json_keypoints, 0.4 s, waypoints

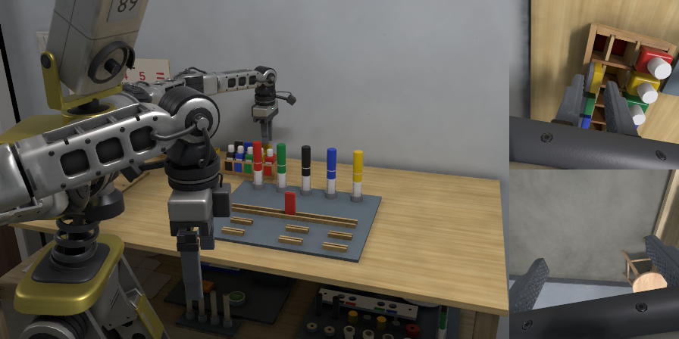R 301 -364 1127, 0 0 -100, 0 100 0, 110. L 348 709 925, 2 1 -100, -32 -95 -1, 24. Base. Camera 423 -987 1524, -7 92 -38, 100 6 -4
{"right": {"points": [301.3, -363.8, 1247.4, 301.4, -428.8, 1127.4, 301.4, -298.8, 1127.4]}, "left": {"points": [346.0, 708.2, 1045.0, 340.9, 688.4, 924.7, 354.8, 730.2, 925.3]}, "base": [0.0, 0.0, 0.000]}

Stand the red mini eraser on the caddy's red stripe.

{"right": {"points": [301.3, -363.9, 1247.4, 301.4, -428.9, 1127.4, 301.4, -298.9, 1127.4]}, "left": {"points": [351.1, 660.6, 1112.7, 350.4, 634.4, 992.6, 366.5, 684.3, 993.1]}, "base": [-0.2, 0.0, 0.000]}
